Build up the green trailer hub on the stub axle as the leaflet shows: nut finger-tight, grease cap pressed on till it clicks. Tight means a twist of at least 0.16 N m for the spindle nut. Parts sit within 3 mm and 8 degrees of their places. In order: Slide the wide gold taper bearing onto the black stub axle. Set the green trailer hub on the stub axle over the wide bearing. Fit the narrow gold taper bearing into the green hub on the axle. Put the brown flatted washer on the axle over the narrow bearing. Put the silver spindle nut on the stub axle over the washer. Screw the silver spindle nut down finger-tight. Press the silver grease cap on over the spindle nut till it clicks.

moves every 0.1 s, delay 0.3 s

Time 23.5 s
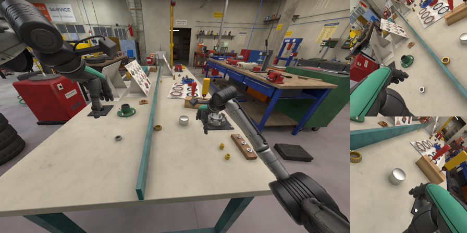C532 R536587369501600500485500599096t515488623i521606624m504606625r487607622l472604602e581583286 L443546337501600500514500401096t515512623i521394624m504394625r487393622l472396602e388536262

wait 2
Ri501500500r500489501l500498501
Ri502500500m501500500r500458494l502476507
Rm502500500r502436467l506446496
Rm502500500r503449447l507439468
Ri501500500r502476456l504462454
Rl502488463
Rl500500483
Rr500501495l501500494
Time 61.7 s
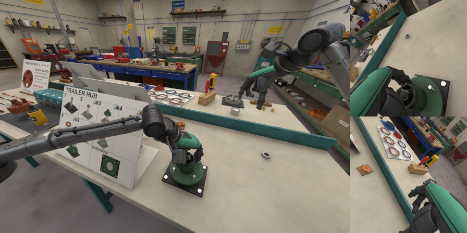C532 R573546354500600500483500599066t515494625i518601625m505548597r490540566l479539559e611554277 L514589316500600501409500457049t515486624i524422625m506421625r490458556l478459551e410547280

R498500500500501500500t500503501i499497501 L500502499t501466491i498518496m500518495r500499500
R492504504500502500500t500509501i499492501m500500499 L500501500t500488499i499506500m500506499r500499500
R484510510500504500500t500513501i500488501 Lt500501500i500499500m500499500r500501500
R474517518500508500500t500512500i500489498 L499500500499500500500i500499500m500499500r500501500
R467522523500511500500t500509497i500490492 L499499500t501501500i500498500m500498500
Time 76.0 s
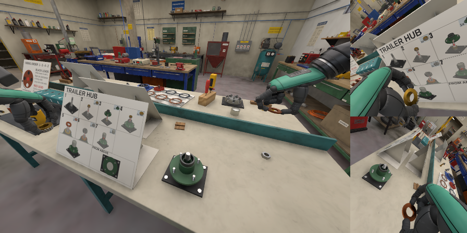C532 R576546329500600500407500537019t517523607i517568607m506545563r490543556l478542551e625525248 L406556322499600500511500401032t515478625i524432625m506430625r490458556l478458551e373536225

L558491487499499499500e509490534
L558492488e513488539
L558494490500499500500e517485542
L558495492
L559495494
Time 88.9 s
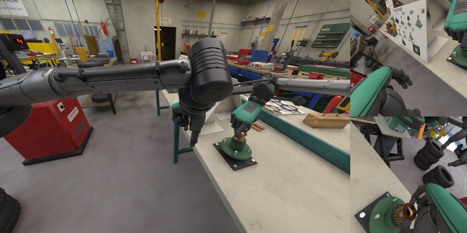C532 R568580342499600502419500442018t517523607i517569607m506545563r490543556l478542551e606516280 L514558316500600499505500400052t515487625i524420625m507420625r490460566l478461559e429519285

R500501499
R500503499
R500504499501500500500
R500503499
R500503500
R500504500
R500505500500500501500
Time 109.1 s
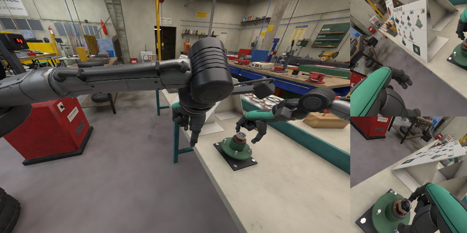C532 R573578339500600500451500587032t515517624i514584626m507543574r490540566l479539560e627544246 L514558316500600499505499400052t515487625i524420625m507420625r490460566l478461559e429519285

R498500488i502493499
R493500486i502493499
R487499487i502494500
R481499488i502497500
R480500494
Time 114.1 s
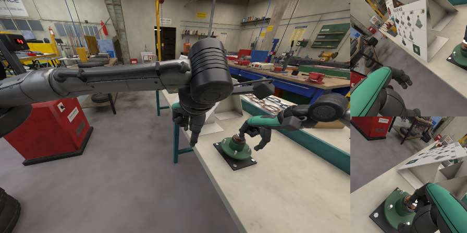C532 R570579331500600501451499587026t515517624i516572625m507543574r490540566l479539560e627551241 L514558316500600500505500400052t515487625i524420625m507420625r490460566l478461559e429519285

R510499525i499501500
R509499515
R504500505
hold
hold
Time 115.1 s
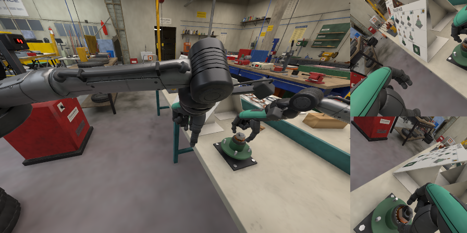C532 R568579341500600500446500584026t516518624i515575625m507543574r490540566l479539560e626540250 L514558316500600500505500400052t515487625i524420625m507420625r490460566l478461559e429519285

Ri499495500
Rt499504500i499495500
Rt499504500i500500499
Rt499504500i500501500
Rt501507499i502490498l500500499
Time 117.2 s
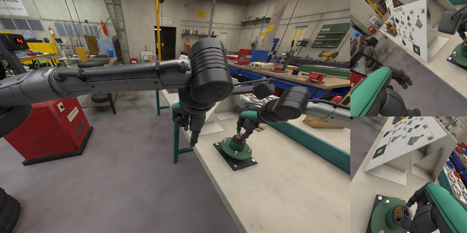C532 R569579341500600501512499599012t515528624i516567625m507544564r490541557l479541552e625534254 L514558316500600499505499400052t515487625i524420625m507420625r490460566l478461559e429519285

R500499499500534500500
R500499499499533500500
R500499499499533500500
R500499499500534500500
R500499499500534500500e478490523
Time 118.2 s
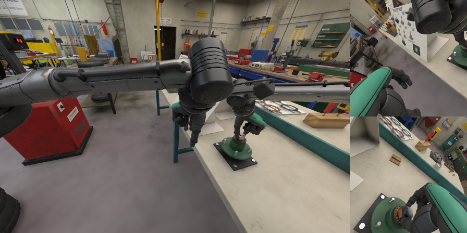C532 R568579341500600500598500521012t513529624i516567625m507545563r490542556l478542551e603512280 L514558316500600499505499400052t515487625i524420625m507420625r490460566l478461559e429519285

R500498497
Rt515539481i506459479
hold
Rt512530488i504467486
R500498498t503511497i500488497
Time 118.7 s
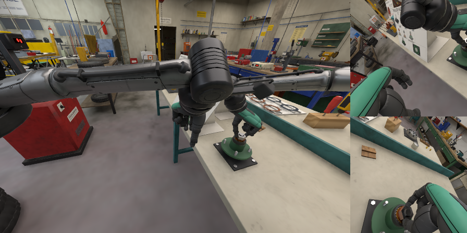C532 R568579341501600500599499485012t509529623i517566625m507545563r490543556l478542551e597509283 L514558316500600499505499400052t515487625i524420625m507420625r490460566l478461559e429519285

R500497498t499500500i501500500
Rt499499500i501501500
Ri501502500
R500498499t499499500i500502500
R500498500499500501500t501494500i500505500m500499502r500499501l500499501
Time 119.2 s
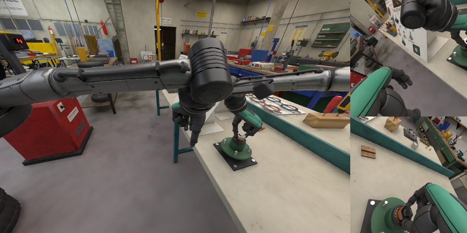C532 R568579341501600500599499485014t510527624i517567626m507545563r490543556l478542551e597509284 L514558316500600499505499400052t515487625i524420625m507420625r490460566l478461559e429519285

R500498500t503489500i499511500m500499505r500499504l500500503
R500497500t504492500i498508499m500498507l500499504
R500491500i498503499m500499507r500499507l501498506
R502485500t503499500m499500506
R510478502500497500500t502500500i500498500r500499505l500499502
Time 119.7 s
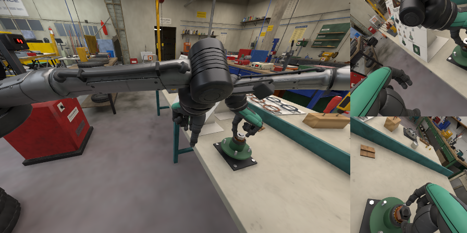C532 R568578341500600499599500485023t511521624i517574626m507544565r490542557l478542552e597509284 L514558316500600499505499400052t515487625i524420625m507420625r490460566l478461559e429519285

R522476505500493500500i500499500m500500503l500500502
R536481507501488500500e518494478
R546490507501484500500m500500501e524498473
R551496505500482500500l501499501e530508470
R551500501500482499500
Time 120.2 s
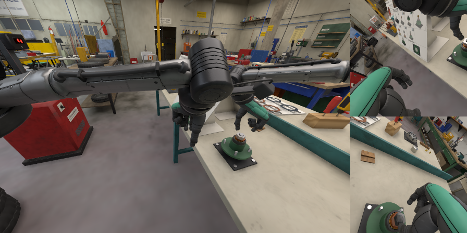C532 R574569343499600499600501491028t515517624i515576625m506543574r490540566l478540558e602506278 L514558316500600499505499400052t515487625i524420625m507420625r490460566l478461559e429519285

R552502495500482499500
R551502490500482499500
R550502487500482500500
R549501486501482500500
R549499488501482499500
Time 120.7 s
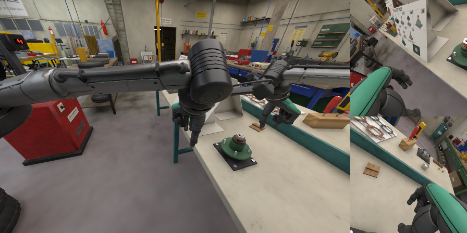C532 R600568343499600499598501522028t515517624i515576625m506543574r490540566l479539560e619517261 L514558316500600499505499400052t515487625i524420625m507420625r490460566l478461559e429519285

R548496491500483499500e507571479
R544495494499485499500
R539495495499488499500
R529495497500490499500
R520497498501493499500
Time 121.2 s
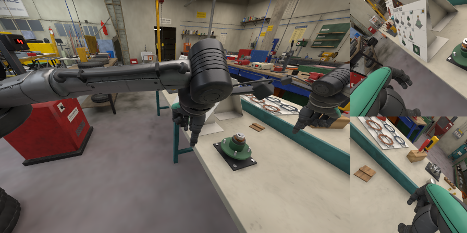C532 R622567338499600500587501549028t515517624i515576625m506543574r490540566l479539560e626545249 L514558316500600500505500400052t515487625i524420625m507420625r490460566l478461559e429519285

R510499499
hold
R500499500
hold
hold
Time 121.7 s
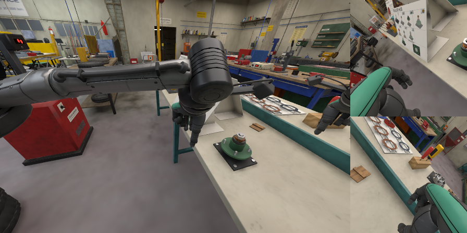C532 R636565337500600500579500562028t515517624i515576625m506543574r490540566l479539560e625555245 L514558316500600500505500400052t515487625i524420625m507420625r490460566l478461559e429519285

hold
B502499502
B508496507
B518492515
B527488522
B534485527
B537483530
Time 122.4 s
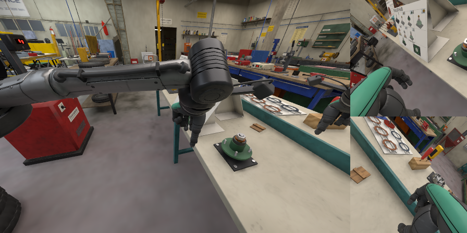C532 R636565337500600500579500561028t515517624i515576625m506543574r490540566l479539560e626555246 L514558316500600500505500400052t515487625i524420625m507420625r490460566l478461559e429519286

B537483531
B534485529
B528488524
B520491517
B511495509
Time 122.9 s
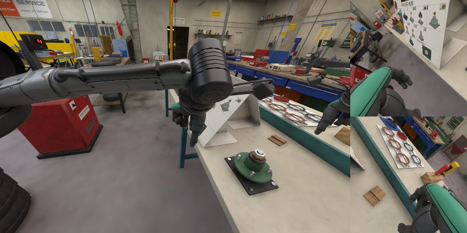C532 R636566337500600500579500561028t515517624i515576625m506543574r490540566l479539560e625555245 L514558316500600499505499400052t515487625i524420625m507420625r490460566l478461559e429519284

hold
hold
hold
hold
hold
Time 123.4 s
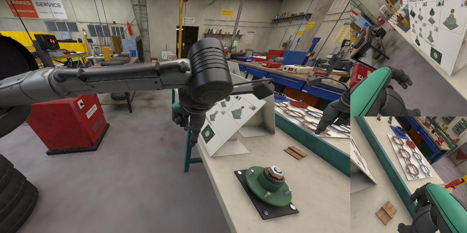C532 R636566337500600499579500561028t515517624i515576625m506543574r490540566l479539560e625555244 L514558316500600499505499400052t515487625i524420625m507420625r490460566l478461559e429519284

R500501501
hold
hold
hold
hold
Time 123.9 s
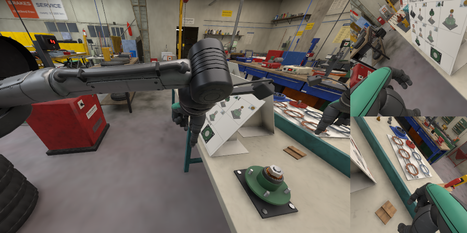C532 R636565337500600500579500561028t515517624i515576625m506543574r490540566l479539560e625555245 L514558316500600499505499400052t515487625i524420625m507420625r490460566l478461559e429519285

hold
Rt500497501i500505501m500500505
Rt500487502i503515502m499503523
Rt500478500i505521501m499525543
Rt500476498i508523498m500557543
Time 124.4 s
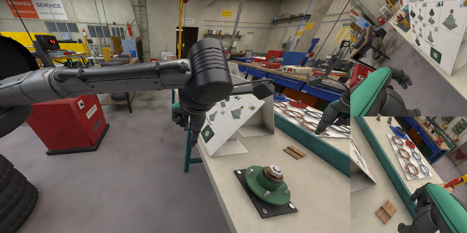C532 R636565337500600500579500561028t515517624i515577625m506543574r490540566l479539560e626555245 L514558316500600499505499400052t515487625i524420625m507420625r490460566l478461559e429519285

Rt500483497m501559526
Rm501536507
Rm501515500
hold
hold
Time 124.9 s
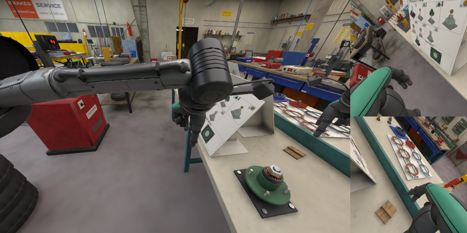C532 R636565337500600500579500561096t515490623i523605625m506598626r490540566l479539560e626555245 L514558316500600499505500400052t515487625i524420625m507420625r490460566l478461559e429519285

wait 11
R509501494500502500500t500510502i500497501m500496500
R519503487500505500500t500515502i500491501m500491500
R530506480500509500500t500510501i500488501m500488500
R537508476500512500500t500505500i500489500m500488500
R544510472500514500500t500504500i500497500m500495500
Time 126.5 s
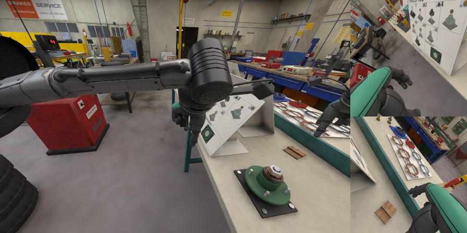C532 R637565336500600500579500561096t515490623i524605625m506605625r490540566l479539560e625556245 L514558316500600499505499400052t515487625i524420625m507420625r490460566l478461559e429519285

R547511469500514500500i500496500m500496500
R548512467499512499500t500508500m500497500l500500499
R547511466499509499500t500501500i500500499m500498500l500501500
R547509465500507499500t500503500i500499500m500498500e497509487
R547507464500506499500t500497500m500499500
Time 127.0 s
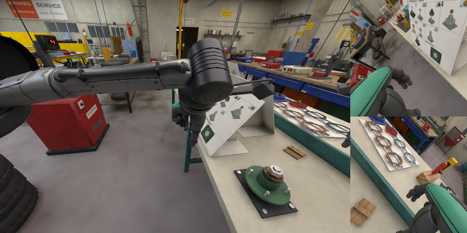C532 R656570324499600501590500544074t515503625i524592626m506592625r490540566l479539560e623565240 L514558316500600499505499400052t515487625i524420625m507420625r490460566l478461559e429519285

R548505465500507499500t500498500m500500499
R548504466499509500500m500501500l500499500
R549504467499511500500m500501500
R549504468500513499500
R550503468500514498500
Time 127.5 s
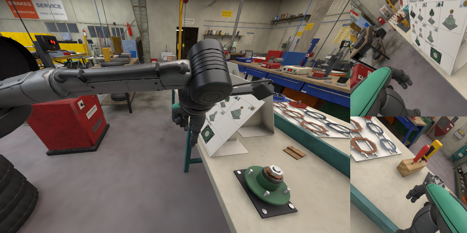C532 R680574307500600501595500531069t515505625i524589626m506589625r490540566l479540560e622570235 L514558316500600500505500400052t515487625i524420625m507420625r490460566l478461559e429519285

R550503468500515499500
R550505469499516499500
R548507470500516499500
R543509474500514498500
R536510478500512498500
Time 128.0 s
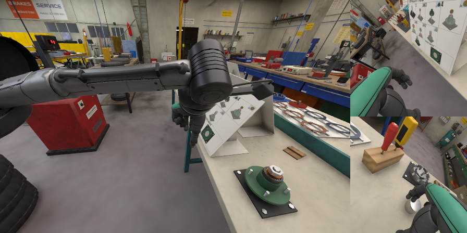C532 R705576290499600500600501509070t515504625i524589626m506590625r490540566l479539560e624565236 L514558316500600500505500400052t515487625i524420625m507420625r490460566l478461559e429519285

R525511485499508499500
R514510491499505499500
R506506497
hold
R501499500
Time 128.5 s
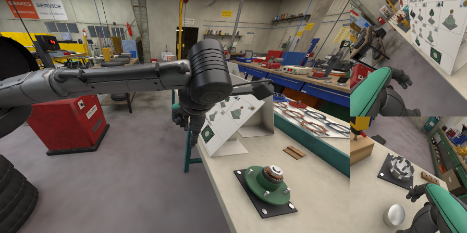C532 R725582277499600500599501487070t515504625i524589626m506590625r490540566l479539560e626552243 L514558316500600500505500400052t515487625i524420625m507420625r490460566l478461559e429519285

hold
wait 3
R500499501
R500500502
hold
hold
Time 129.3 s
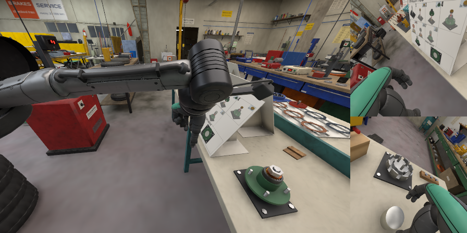C532 R727584277500600500599500485070t515504625i524589626m506590625r490540566l479539560e627550243 L514558316500600500505500400052t515487625i524420625m507420625r490460566l478461559e429519285

hold
R498508502
R497516503501500500500
R498523502
R499523501e499509495
R499521501
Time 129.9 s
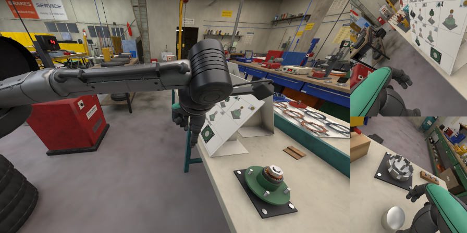C532 R726586278500600500599500485070t515504625i524589626m506590625r490540566l479539560e626552243 L514558316500600500505500400052t515487625i524420625m507420625r490460566l478461559e429519285

R500517500
R500513500
R500509500
R500505500
hold
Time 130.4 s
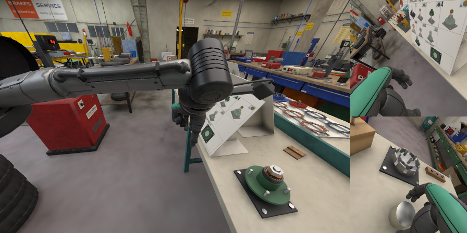C532 R726595278500600500599500485070t515504625i524589626m506590625r490540566l479539560e626555242 L514558316500600500505500400052t515487625i524420625m507420625r490460566l478461559e429519285

hold
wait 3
R500499499
hold
hold
hold
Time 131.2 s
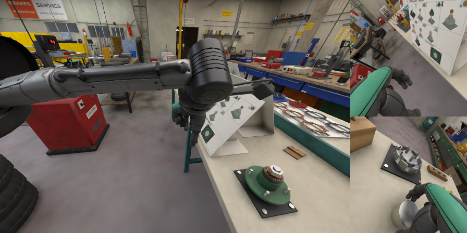C532 R726598278500600500599500485070t515504625i524589626m506590625r490540566l479539560e626556242 L514558316500600499505500400052t515487625i524420625m507420625r490460566l478461559e429519285

Rt500504500i500496500m500495500
hold
Rt500504500m500495500
Rt500504500i500496500m500495500
Rt500504500i500496500m500495500
Rt500504500i500496500m500495500
Rt500504500i500496500m500495500
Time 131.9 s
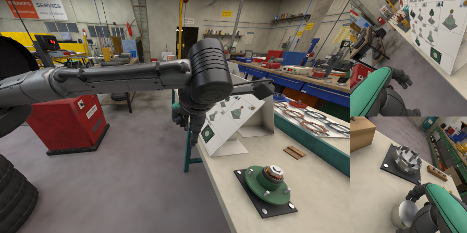C532 R726598278500600500599500485063t515508625i523585626m506585625r490540566l479539560e626556242 L514558316500600499505500400052t515487625i524420625m507420625r490460566l478461559e429519285

Rt500499500i500495500m501500500
Ri500495500m500501500
Rt500501500i500499500m500499500
Rt501518498i499493499m499491498r500500499l500501499
Rt503535492i499486497m499483495r500500497l501500497
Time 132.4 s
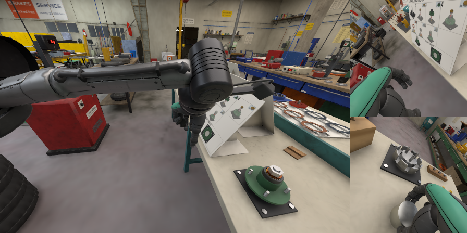C532 R726598278500600500599500485054t515511625i523580626m506580625r490540566l479539560e626556242 L514558316500600499505500400052t515487625i524420625m507420625r490460566l478461559e429519285

Rt504545486i498479495m499479493
Ri498479495r500500497l501501497
R500494499t504544486i498476495m500476493r500500497l501500497
R500484499
R496475502500497500500t503544485i498476494r500500497l500500498
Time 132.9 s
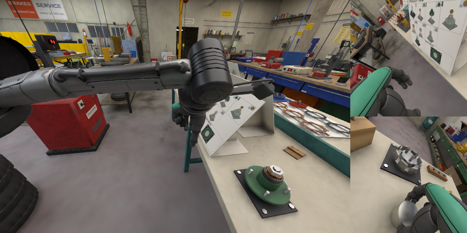C532 R726598278500600500599500485050t515514624i524578625m506579625r490540563l479539557e626556242 L514558316500600499505500400052t515487625i524420625m507420625r490460566l478461559e429519285

R490472506500491500500
R484474507500485500500r500501497l500500498
R481476508500482500500
R479479509500480500500l500501498
R479480511500480500500r499501498
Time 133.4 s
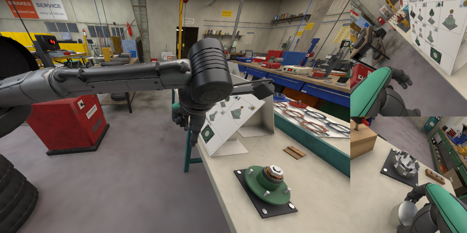C532 R725590279500600500600500491049t515514625i524577625m506578625r490540559l479540554e626556240 L514558316500600499505499400052t515487625i524420625m507420625r490460566l478461559e429519285

R478480511500480500500
R477480512500480501500
R476481512500480501500r500502499l500501499
R476481513500480501500
R475481514500480501500
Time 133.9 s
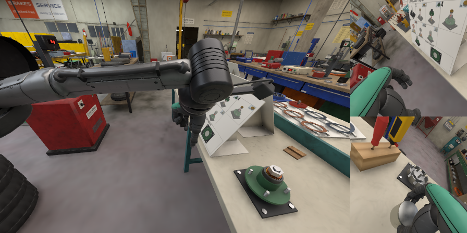C532 R714579284501600500597499524049t515514625i525577625m506579625r490541557l479540552e624563235 L514558316500600499505499400052t515487625i524420625m507420625r490460566l478461559e429519285

R474480515501480501500
R473480516501480500500e501498498
R471480516500480500500
R470480518500480501500
R468480520500480501500
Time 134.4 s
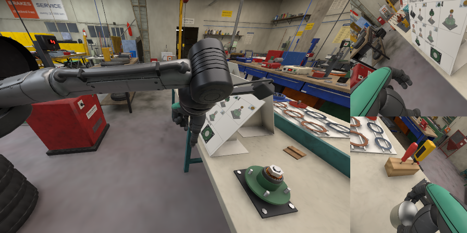C532 R702569291500600500583500556049t515514625i525577625m506579625r490543556l478541551e624565234 L514558316500600499505500400052t515487625i524420625m507420625r490460566l478461559e429519285

R465480521500480501500
R462480523501480501500
R460480524501480501500
R457480525500480500500
R454481525500480500500
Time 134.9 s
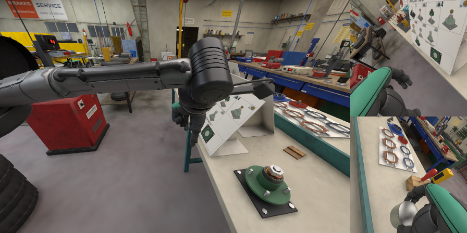C532 R686559300500600500558500581049t515514625i525577625m506579625r490543556l478541551e624563235 L514558316500600500505500400052t515487625i524420625m507420625r490460566l478461559e429519285

R451483525500481501500
R449485524501481501500
R447488521501480501500e502492503
R446491517500480501500
R446494513500480501500
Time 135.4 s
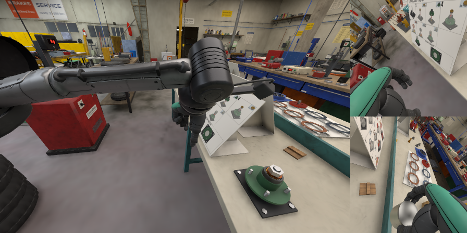C532 R661549313501600500523500597049t515514625i525577625m506579625r490543556l478541551e625559239 L514558316500600500505500400052t515487625i524420625m507420625r490460566l478461559e429519285

R446497508500480501500
R447500504500480501500
R448504499500481501500
R449506494501481502500
R450508491501480502500t505544485
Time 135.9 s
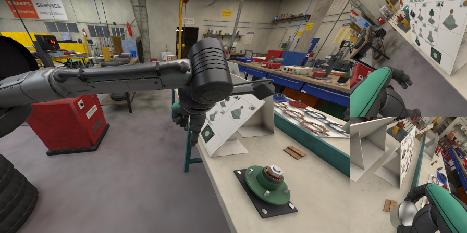C532 R634546320501600500488501599049t515514625i525577625m506579625r490543556l478541551e625558241 L514558316500600499505500400052t515487625i524420625m507420625r490460566l478461559e429519285

R451510488500480501500e497510495
R451512486499480501500
R452514484500480501500
R453516482500480501500
R453518481500480501500
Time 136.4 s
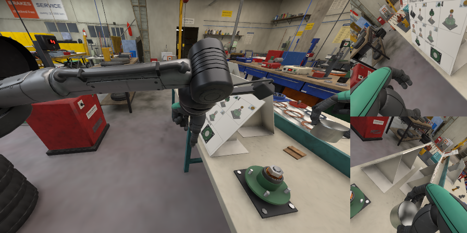C532 R611550317501600500458500591049t515514625i525577625m506578625r490543556l478541551e624563240 L514558316500600499505499400052t515487625i524420625m507420625r490460566l478461559e429519285

R456520481499482501500
R462520482499484502500
R472519486500488502500
R483517491500493501500e495511491
R491513495500496500500e498506493
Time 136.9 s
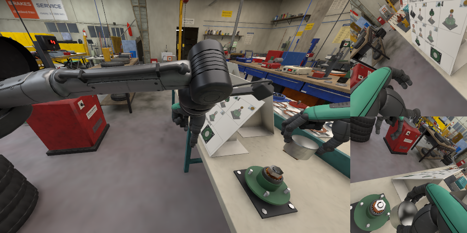C532 R587559308501600500429501571049t516514624i525577625m506578625r490543556l478541551e621570237 L514558316500600499505499400052t515487625i524420625m507420625r490460566l478461559e429519285

hold
R499501500500500501500
hold
hold
R497507499
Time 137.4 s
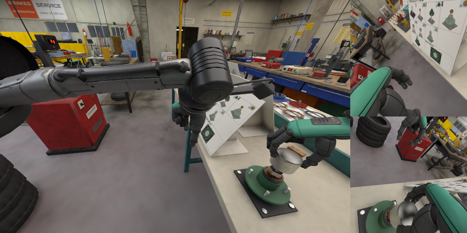C532 R579566303500600500421500561049t516514624i525577625m506578625r490543556l478541551e619575234 L514558316500600499505499400052t515487625i524420625m507420625r490460566l478461559e429519285

R494515499
R495519499
R498517499
R500514500
R500511500
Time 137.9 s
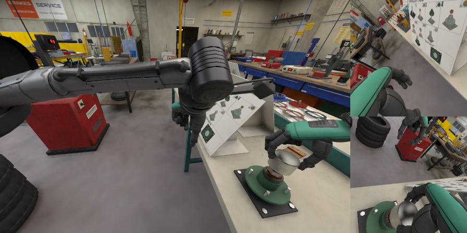C532 R578568303499600500421500561049t516514624i525577625m506578625r490543556l478541551e618577233 L514558316500600500505500400052t515487625i524420625m507420625r490460566l478461559e429519285

R500509500
R499509499
R499508500t503545485i496477494m500478493
R500508500
R500506500
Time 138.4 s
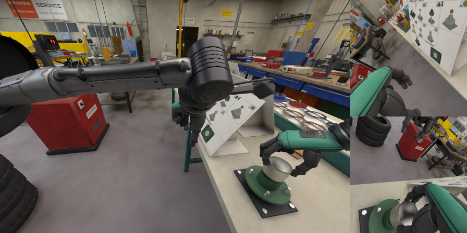C532 R577576303499600500421500561049t516514624i525577625m506578625r490543556l478541551e616580229 L514558316500600499505500400052t515487625i524420625m507420625r490460566l478461559e429519285

R500506500
R501508501
R501509501
R501511501499500500500
R501512501
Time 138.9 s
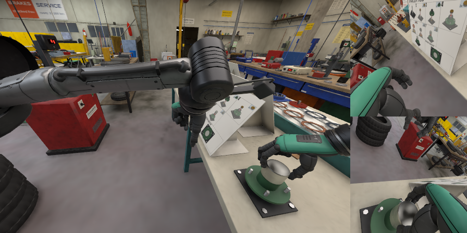C532 R577579303500600501421499561049t516513625i523577625m506578625r490543556l478541551e615582228 L514558316500600500505500400052t515487625i524420625m507420625r490460566l478461559e429519285

hold
R502511501
hold
hold
R502506501
